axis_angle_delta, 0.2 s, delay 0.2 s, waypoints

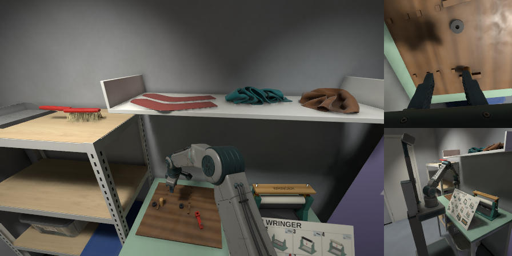R 597 335 151, 14 11 -98, -98 17 -12, 41. Base. Camera 15 160 808, 90 10 -42, 11 -99 0

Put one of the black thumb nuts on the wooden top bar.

position: -2.0 10.1 -4.6; rotation: -0.58 0.82 0.00 6.3
